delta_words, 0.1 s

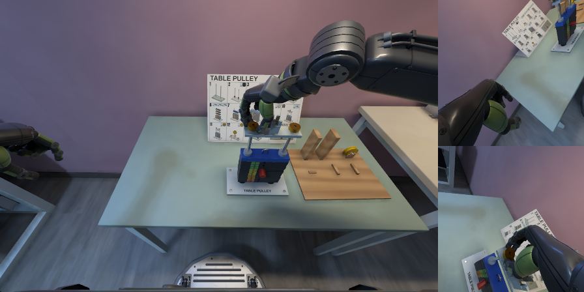R 91 286 325, 0 100 -1, -59 1 81, 20, tips 13 29 123, 23 65 125, 6 64 124, -10 40 63, -21 39 57. L -395 307 213, 1 100 0, -43 1 -90, 23, tips 15 -20 125, 15 -74 125, 6 -43 74, -10 -40 66, -21 -39 60. Base. Head 0 49. Camera 584, 0 75 66, 100 0 0

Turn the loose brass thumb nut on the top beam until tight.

R left 1 cw 25 close 15t506523492i498487496m500490496r500500498l500500498 L right 0 close 1t500500500i500500500m500500500r500500499l500500500 B500500500
